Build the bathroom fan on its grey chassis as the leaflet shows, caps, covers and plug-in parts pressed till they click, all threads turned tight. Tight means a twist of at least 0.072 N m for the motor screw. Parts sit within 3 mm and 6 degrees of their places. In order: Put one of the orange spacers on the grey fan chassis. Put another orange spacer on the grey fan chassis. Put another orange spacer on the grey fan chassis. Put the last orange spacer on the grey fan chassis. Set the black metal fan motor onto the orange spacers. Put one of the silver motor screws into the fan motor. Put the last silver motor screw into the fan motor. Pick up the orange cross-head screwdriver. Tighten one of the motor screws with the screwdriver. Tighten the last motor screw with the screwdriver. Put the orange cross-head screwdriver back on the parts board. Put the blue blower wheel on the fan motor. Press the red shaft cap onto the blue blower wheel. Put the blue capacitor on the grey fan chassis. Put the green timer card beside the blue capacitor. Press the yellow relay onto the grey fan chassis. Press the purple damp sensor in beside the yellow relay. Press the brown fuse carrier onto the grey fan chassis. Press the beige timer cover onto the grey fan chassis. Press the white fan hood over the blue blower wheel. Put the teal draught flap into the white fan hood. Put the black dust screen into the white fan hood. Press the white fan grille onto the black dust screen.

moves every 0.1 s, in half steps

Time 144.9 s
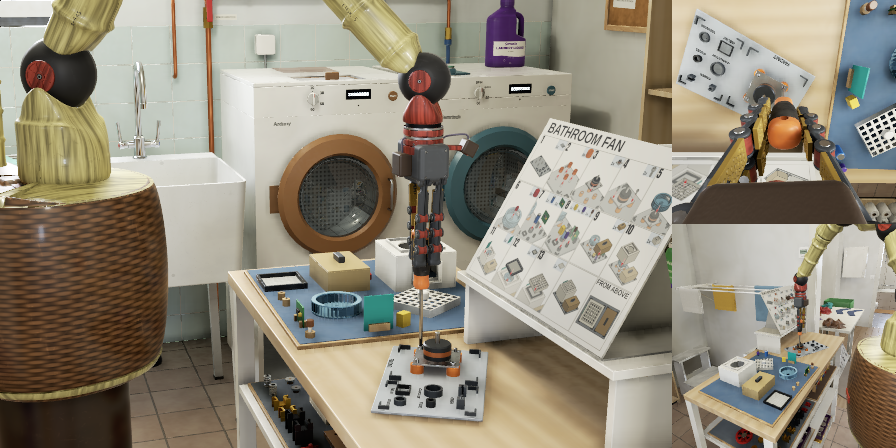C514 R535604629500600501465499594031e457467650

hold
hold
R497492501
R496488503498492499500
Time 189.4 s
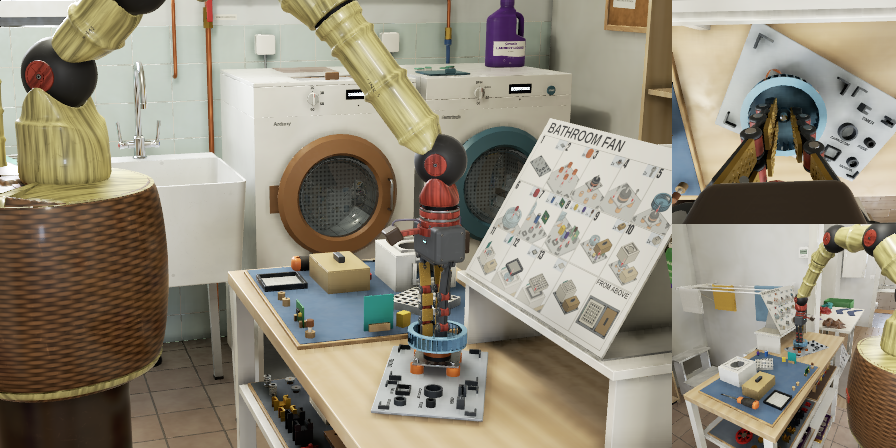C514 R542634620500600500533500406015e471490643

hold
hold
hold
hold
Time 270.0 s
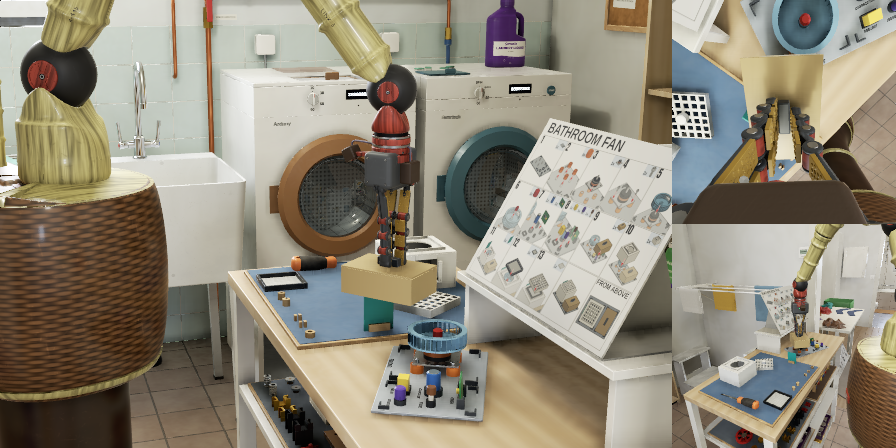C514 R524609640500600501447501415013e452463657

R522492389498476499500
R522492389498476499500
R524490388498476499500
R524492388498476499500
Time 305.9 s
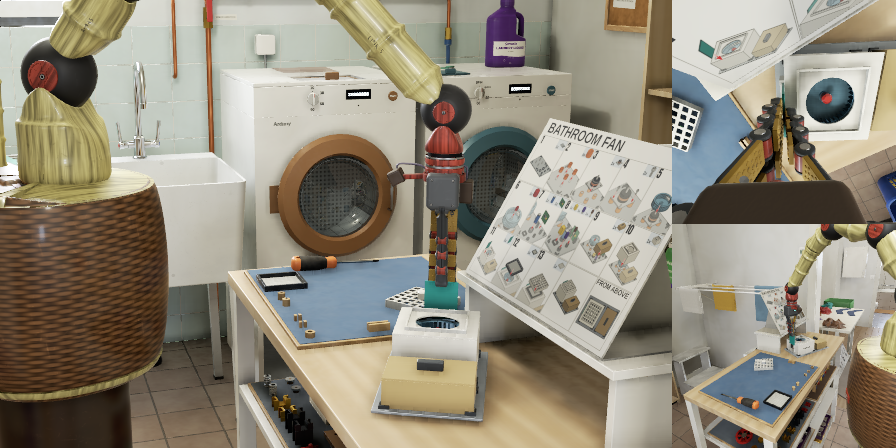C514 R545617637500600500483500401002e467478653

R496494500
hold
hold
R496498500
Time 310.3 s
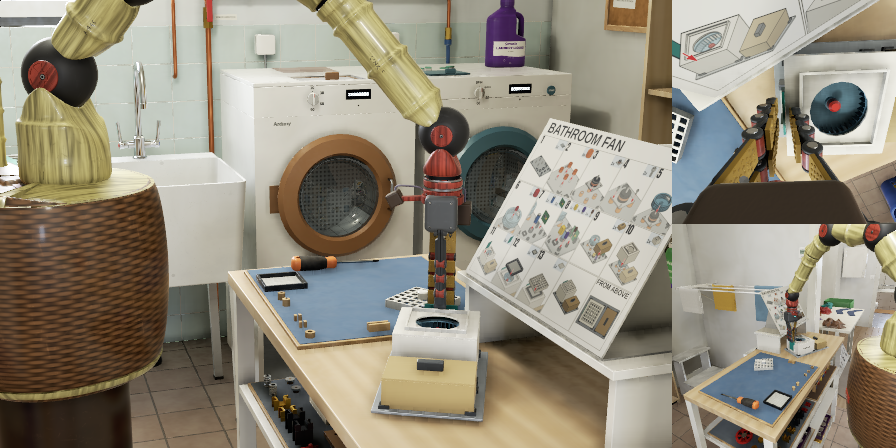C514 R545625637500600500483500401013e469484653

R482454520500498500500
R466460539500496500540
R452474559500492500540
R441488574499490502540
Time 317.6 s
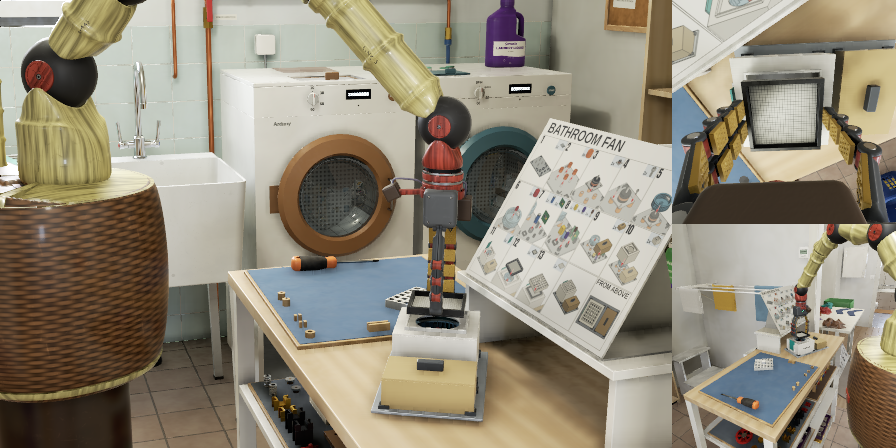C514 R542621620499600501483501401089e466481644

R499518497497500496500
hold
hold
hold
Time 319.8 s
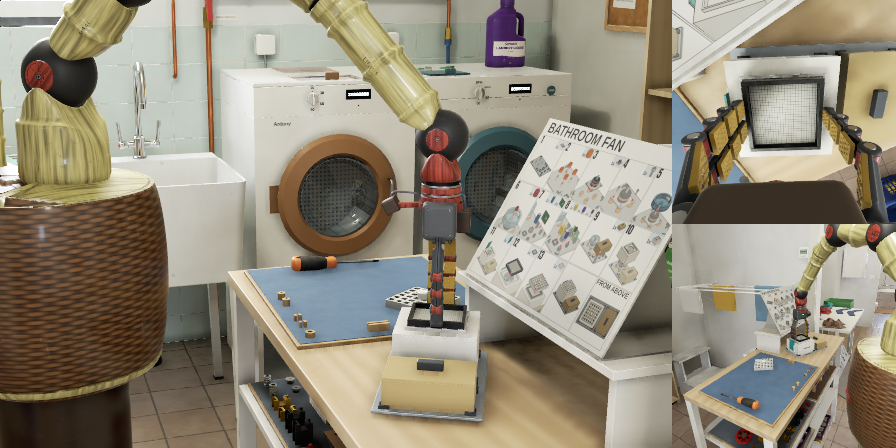C514 R542625620500600500483500401089e468484644

R496504500
R496504500
hold
hold
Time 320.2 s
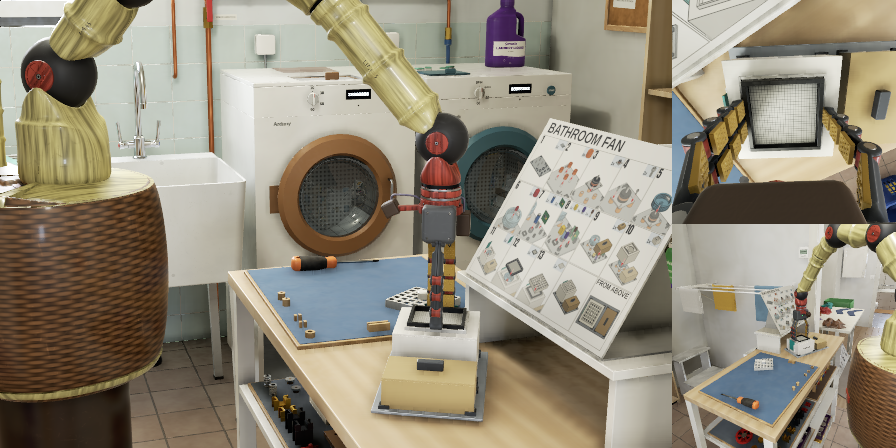C514 R542626620500600500483500401089e468485643

R497498501500500500510
R497496501500500500509
hold
hold
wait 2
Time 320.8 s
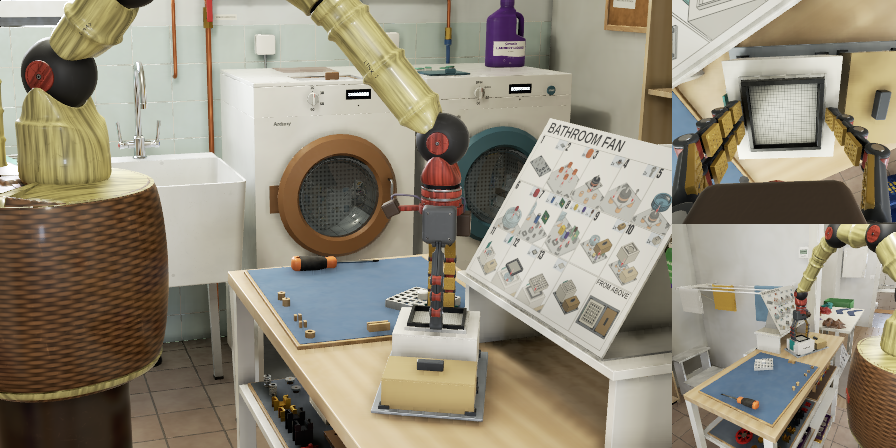C514 R542626620500600500483500401098e468485643

hold
hold
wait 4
R496478500
R494462504
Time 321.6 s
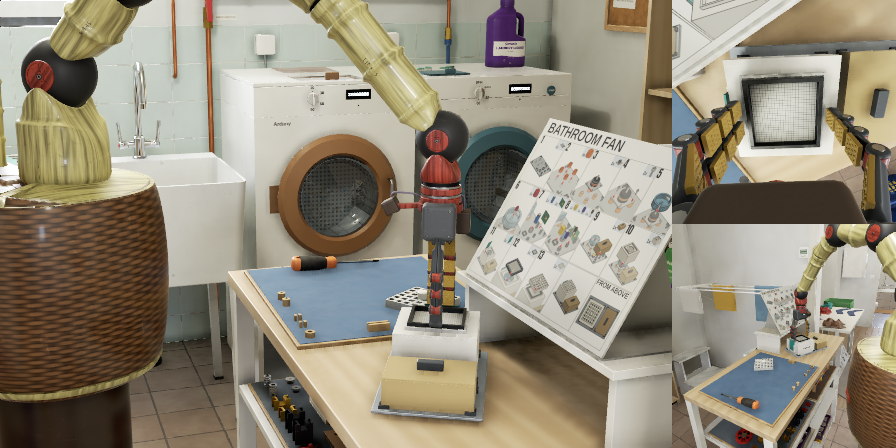C514 R542624620500600500483500401098e468484644

R493450514
R490452531500500500460
R487462551500500500460
R485476568500500500460
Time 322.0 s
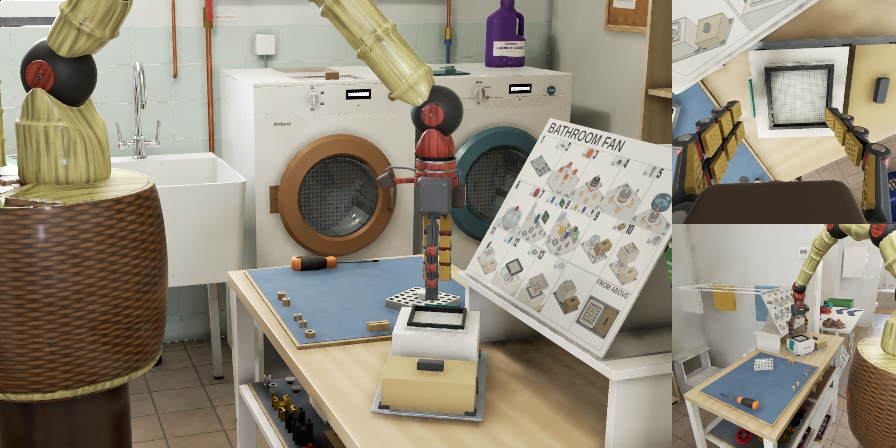C514 R540616628500600500483500401096e464477648

R483494587
R484506599502500501460
R487516602502500501460
R490520601500500500460
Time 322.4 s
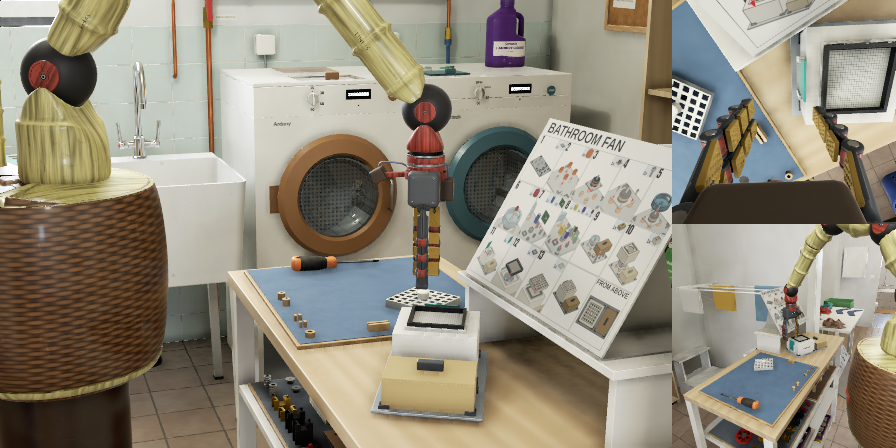C514 R538618648500600500483500401065e464475658

R491522602500500500462
R496524602
R500524602
R505524602503500499500
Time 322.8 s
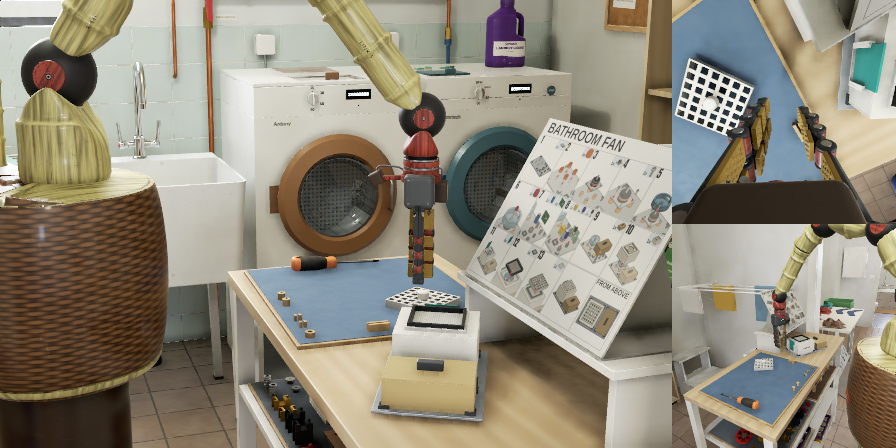C514 R538624670500600499483499401031e466477669

R508526601
R513526599
R515526595
R514526586
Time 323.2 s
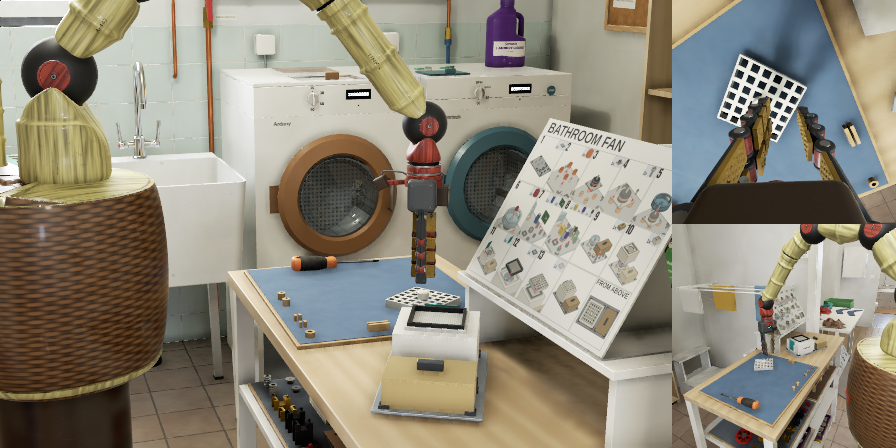C514 R541630690500600499483499402031e469483681

R510522562
R506516538
R501506516
R497500505
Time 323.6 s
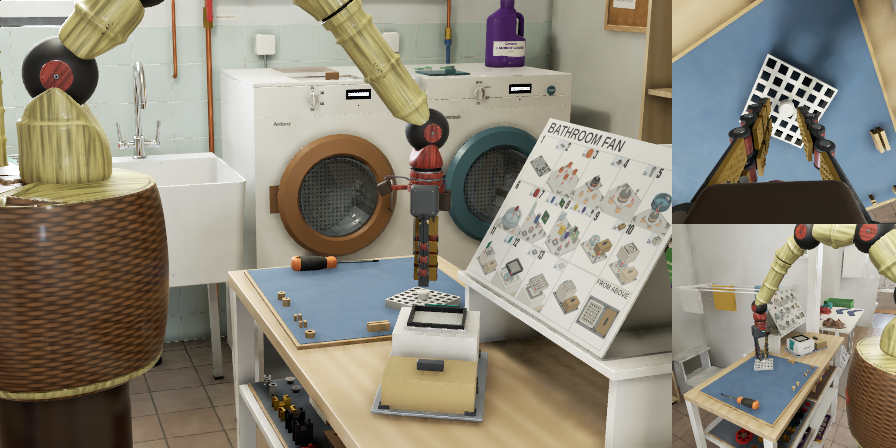C514 R543634697500600500483500402031e471488686

hold
hold
R495510497
R494524495500500500479
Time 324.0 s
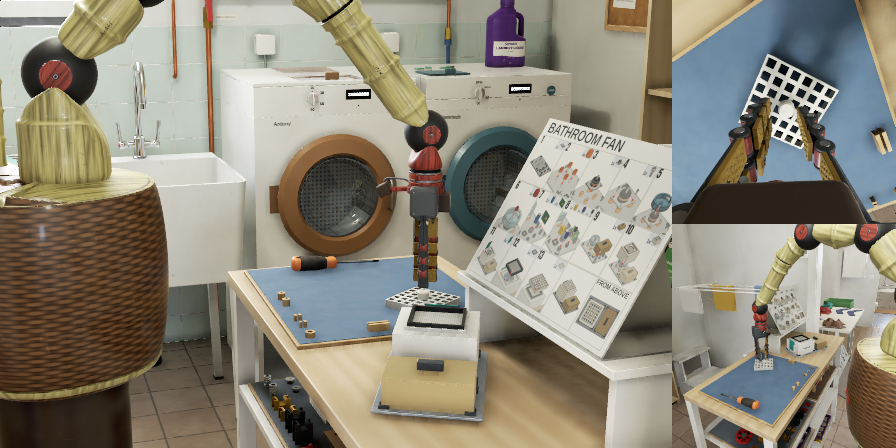C514 R543635697500600500483500401031e472488686

R494530495
R497524496
R496514498
hold
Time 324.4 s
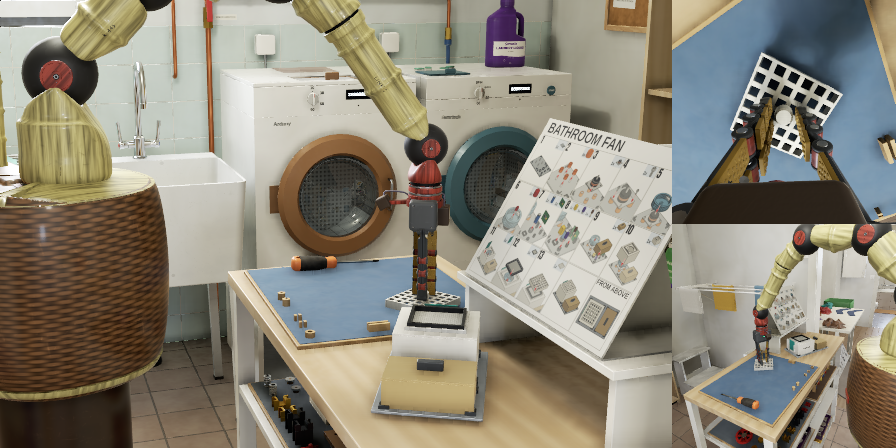C514 R543641696500600500483500402024e473492686

hold
hold
hold
hold
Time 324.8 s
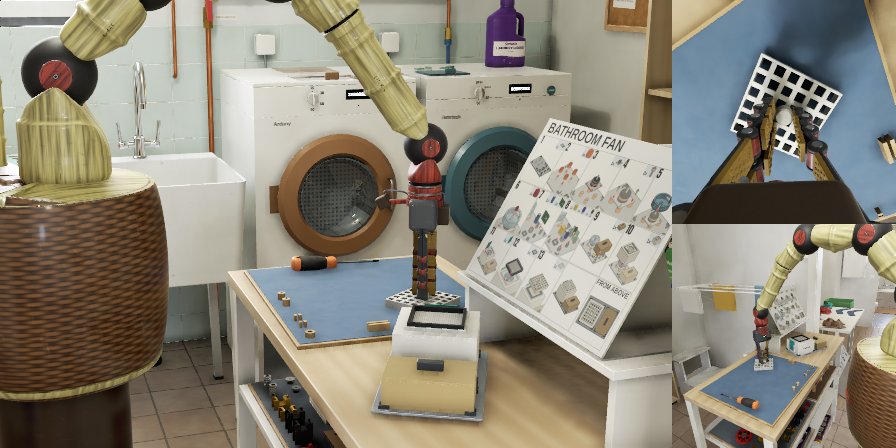C514 R543640696500600500483500402020e473492686

R496476498
R494456495
R487434485500498500500
R475428468500494500500
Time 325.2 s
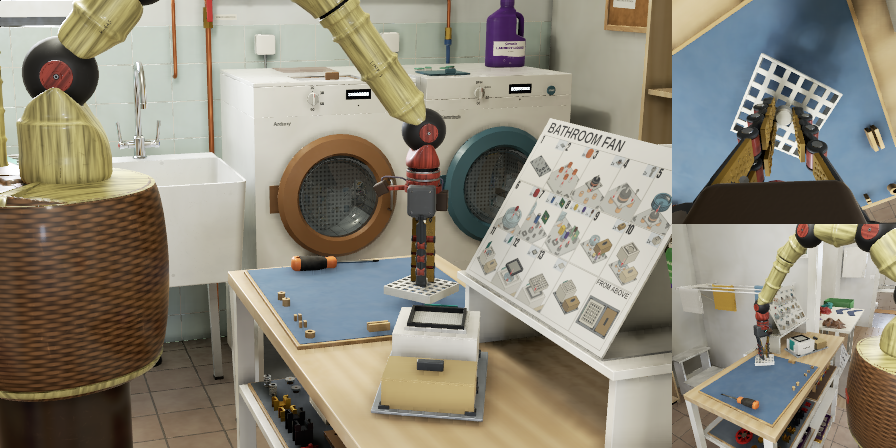C514 R541631694501600500484500401020e471486685

R468426447500490500500
R461434428499486502500
R460448412499482502500
R460458402499480502500
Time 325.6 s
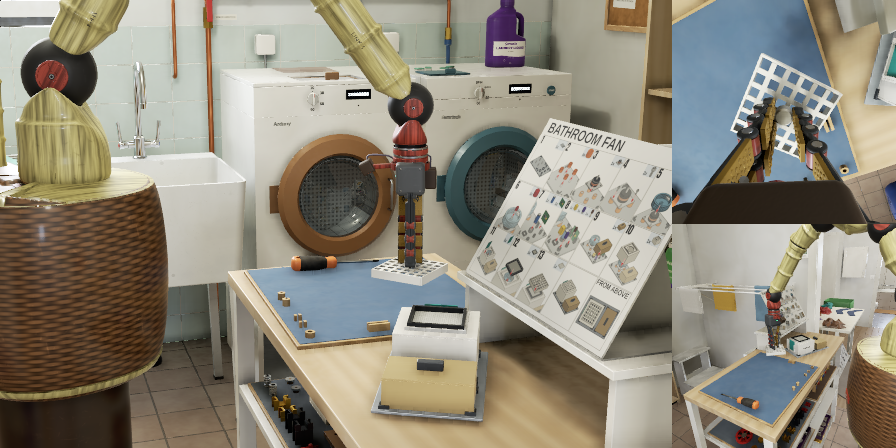C514 R534619679501600501495501400020e463473676

R466468393499480502500
R475470389497480501500
R488472386497480501500
R499472385497478501500
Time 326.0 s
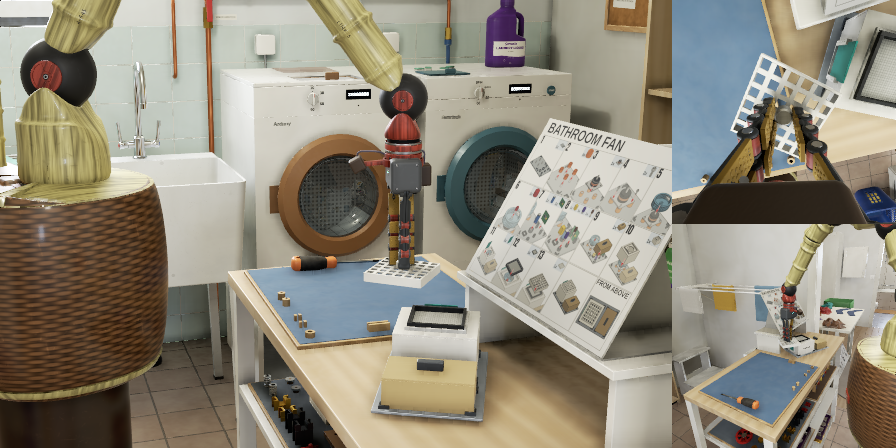C514 R530614655501600501509501400020e458468664

R512474386497478501500
R520476388497478501500
R532480391498480499500
R538488396498480499500
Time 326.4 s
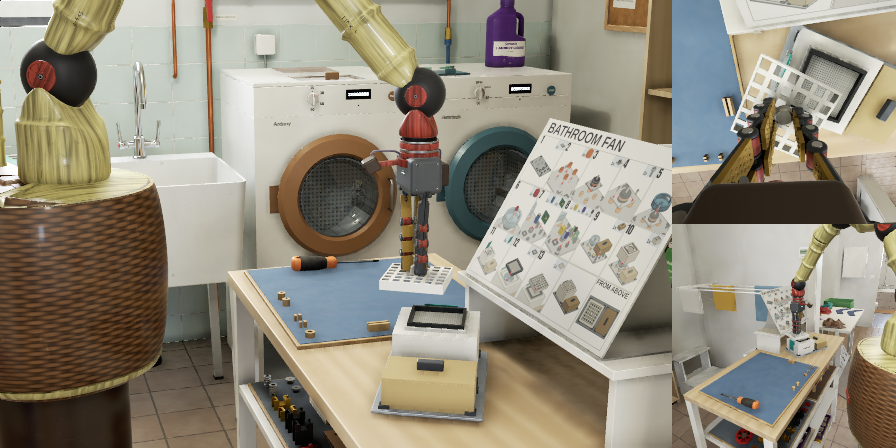C514 R535610632500600501524501403020e459469652

R537508413498482499500
R533524434498486499500
R520536463
R510534485
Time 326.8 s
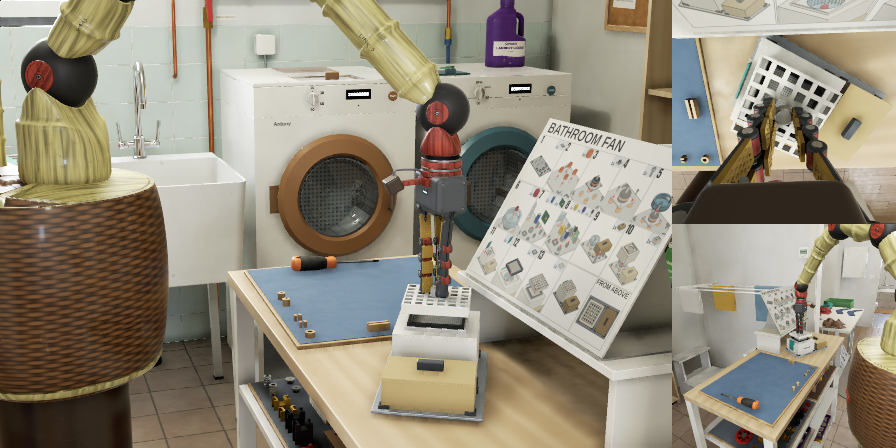C514 R541616620499600501532501405020e464478645

R499522497
hold
hold
hold
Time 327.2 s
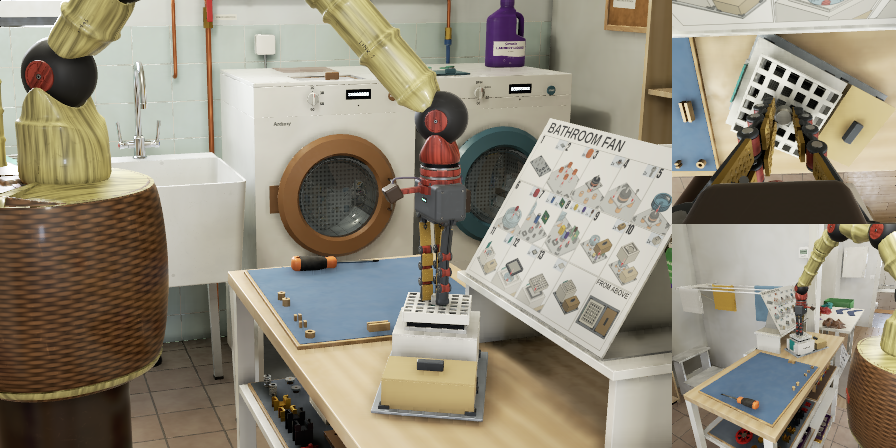C514 R541618620500600500532500405020e465480644

hold
R497498501
R497500501499500502500
R496502503
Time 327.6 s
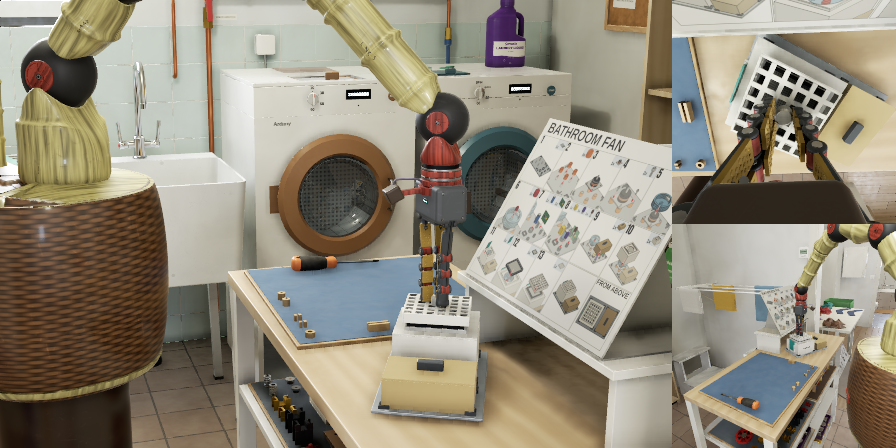C514 R541618620499600500532500405020e465480644

R497502501
R497502501500502500500
R497502501502502501500
R497502501
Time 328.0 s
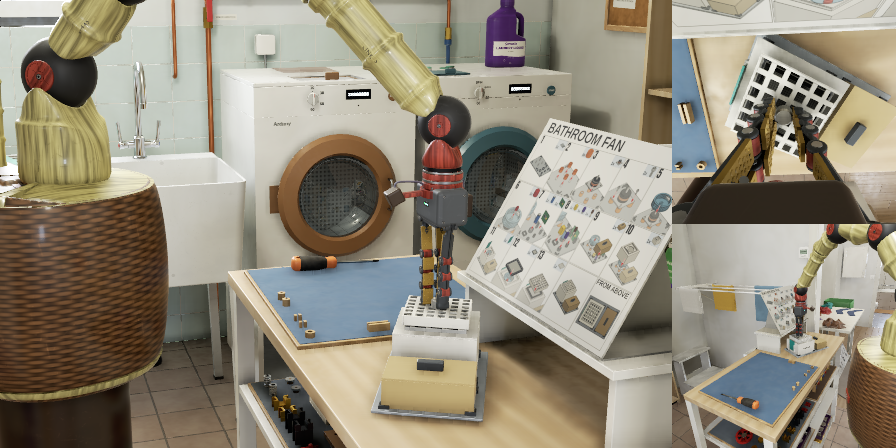C514 R542620620499600500531501405020e466481644

R496504500
R496504500
R497502501
R497500501
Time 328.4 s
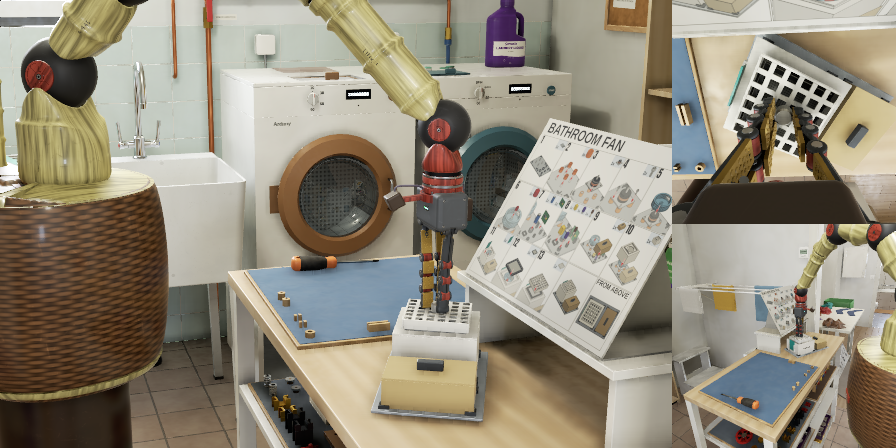C514 R542621620499600501531501405020e467482644

R497500501
R496500500
R496498500
hold
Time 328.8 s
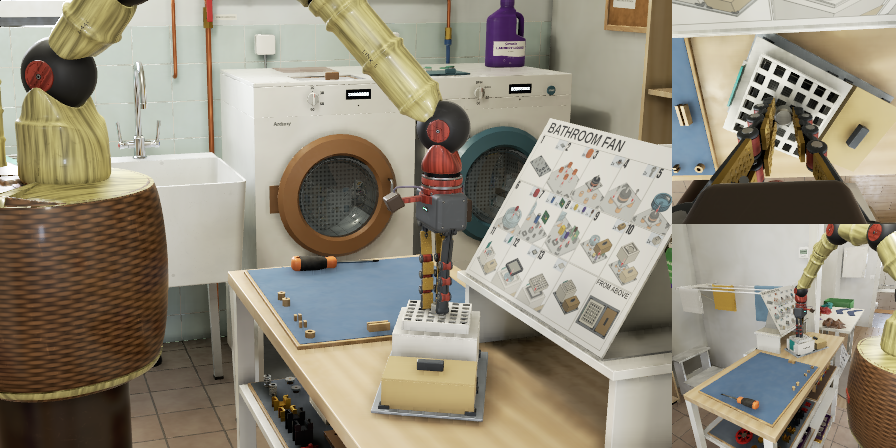C514 R542621620499600501531501405020e467482644

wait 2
R496502500
R496506500
R496510500
R495514502
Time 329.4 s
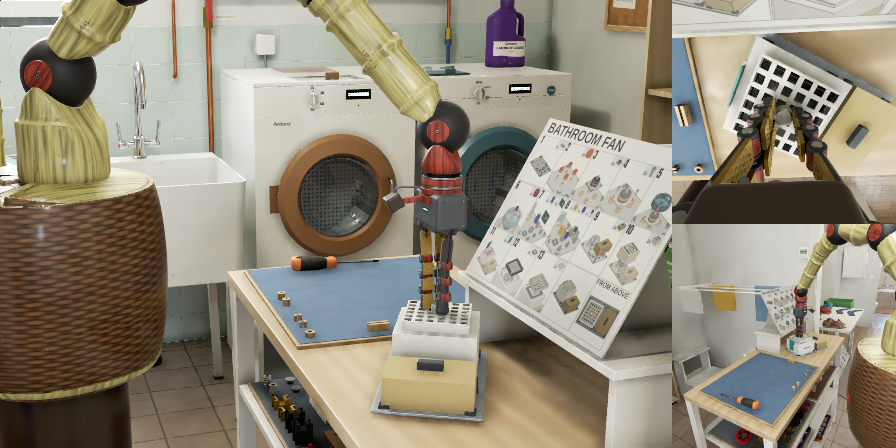C514 R542621620499600500531501405020e467483644

R495518502
R495522502
R493524501
R493528501
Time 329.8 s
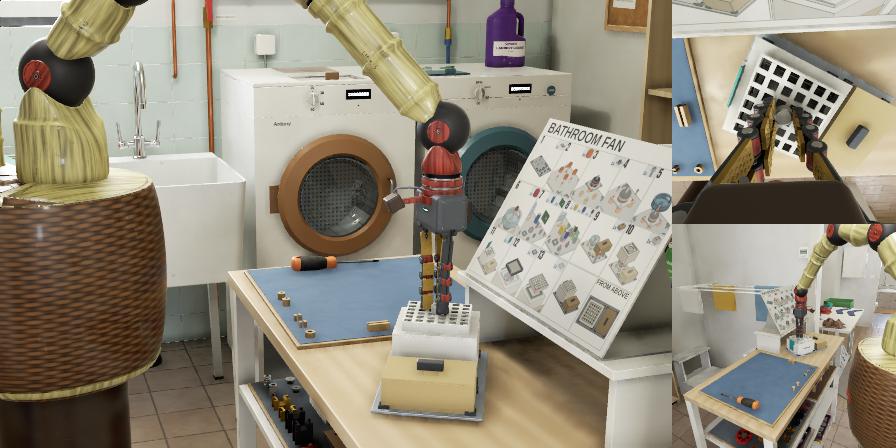C514 R542622620499600500531501405020e468484644

R492532503
R498498499500500500500
hold
hold
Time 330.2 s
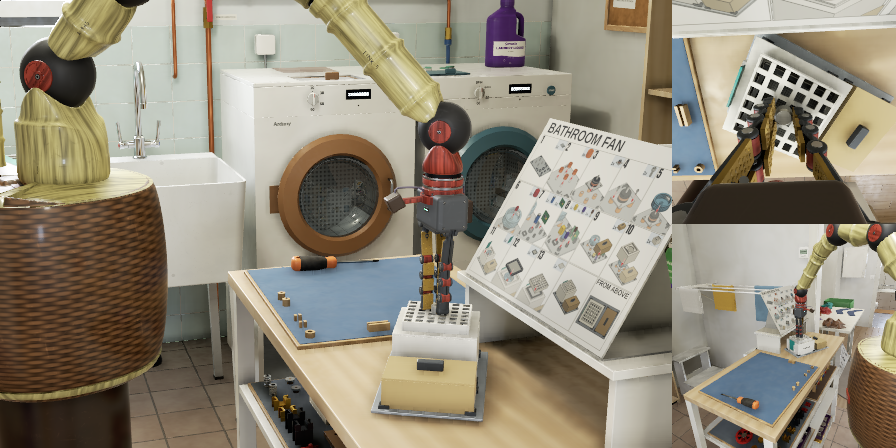C514 R542622620499600500531501405020e467483644

hold
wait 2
R496496500500500500511
hold
hold
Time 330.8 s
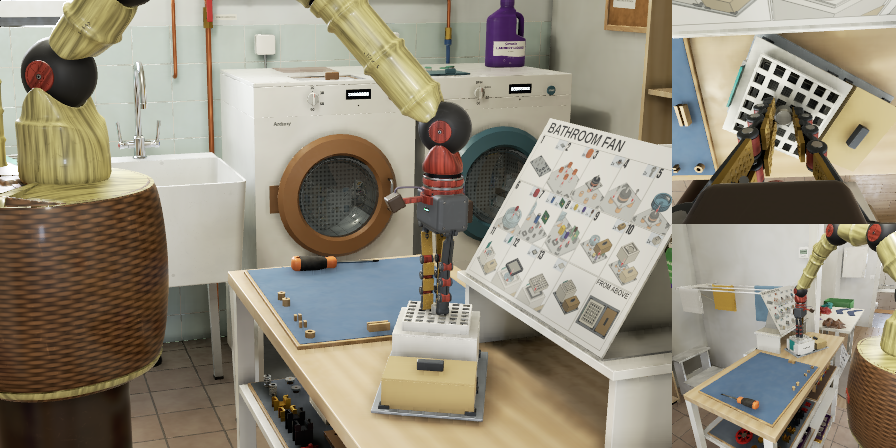C514 R542622620499600500531501405020e467483644

hold
hold
hold
R497494501
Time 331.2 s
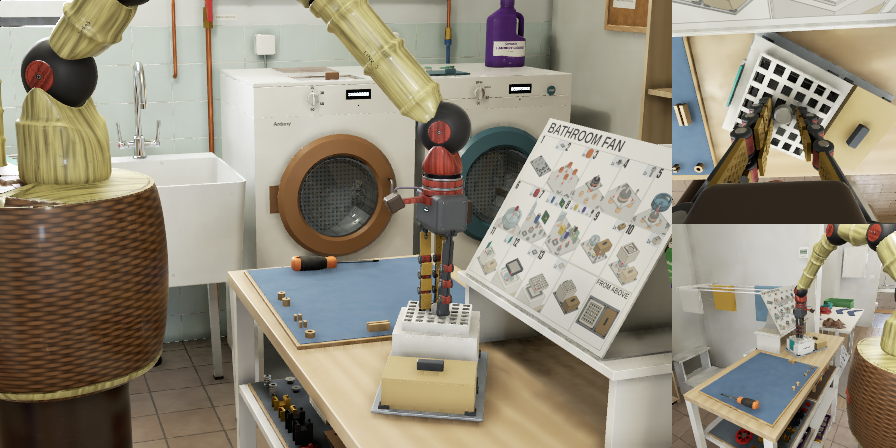C514 R541622620498600500531501405031e467483644

hold
hold
hold
R497482501
R495466502
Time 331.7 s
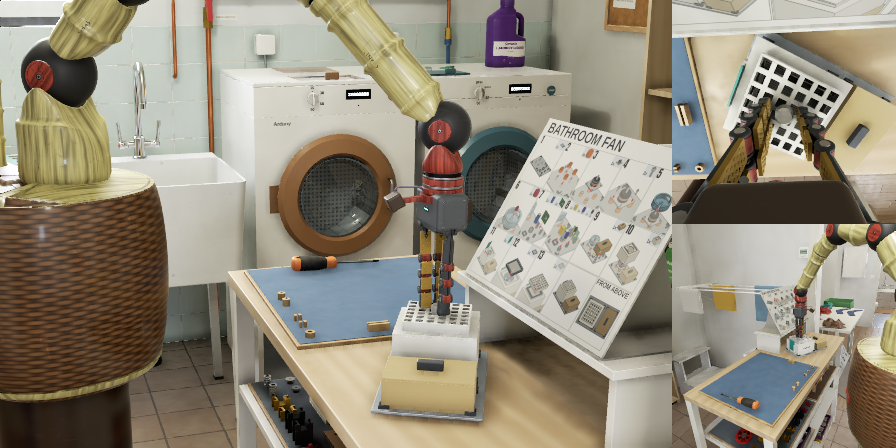C514 R541621620498600500531501405031e467482644

R483444503
R463436509
R443432513
R427436519500500500500
